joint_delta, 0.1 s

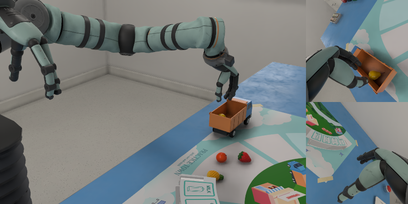R joints 145 45 -97 118 -114 86 -102, 433 15 301, 0 0 -100, 100 0 0, 81, tips 13 -10 103, 18 89 104, 3 90 105. L joints 32 70 -3 89 86 -127 125, 498 564 111, -5 -12 -99, -21 -97 13, 29, tips 13 -18 105, 18 -60 106, 3 -60 105. Torso joints 169. Camera 884 -281 486, -55 74 -40, 80 60 0

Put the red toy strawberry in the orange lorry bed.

L503500498501502497503502t500502500i500498500m500497500
